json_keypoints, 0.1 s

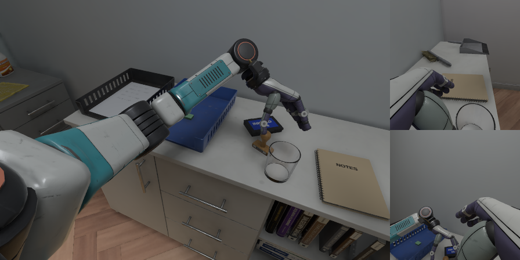R 512 -7 371, -15 75 -64, 82 45 34, 93, tips 15 -10 122, 21 103 119, 4 105 123, -13 105 119, -28 101 98. L 608 173 141, -37 -45 -81, -74 67 -4, 93, tips 15 10 122, 21 -103 119, 4 -105 123, -13 -106 120, -28 -101 99. Camera 133 58 490, 56 52 -64, 68 -73 0
{"right": {"points": [529.4, -97.1, 448.1, 465.2, -32.4, 351.7, 558.5, 18.7, 390.2], "thumb": [14.8, -9.7, 122.0], "index": [21.3, 103.4, 119.1], "middle": [3.9, 105.1, 122.9], "ring": [-12.6, 105.4, 119.5], "little": [-28.4, 101.5, 98.4]}, "left": {"points": [652.5, 226.8, 238.8, 566.2, 211.1, 139.3, 649.6, 134.8, 143.3], "thumb": [14.9, 10.4, 122.0], "index": [20.9, -103.3, 119.1], "middle": [3.6, -104.9, 123.4], "ring": [-12.6, -105.9, 119.5], "little": [-28.1, -101.0, 98.7]}}

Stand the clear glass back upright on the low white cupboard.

{"right": {"points": [529.5, -96.5, 448.6, 465.3, -32.0, 352.1, 558.5, 19.2, 390.7]}, "left": {"points": [662.9, 239.6, 289.3, 576.6, 223.9, 189.8, 660.0, 147.6, 193.7], "thumb": [14.7, 10.2, 122.1], "index": [20.8, -103.3, 119.3], "middle": [3.6, -104.5, 123.4], "ring": [-12.5, -105.9, 119.7], "little": [-28.0, -101.1, 98.7]}}
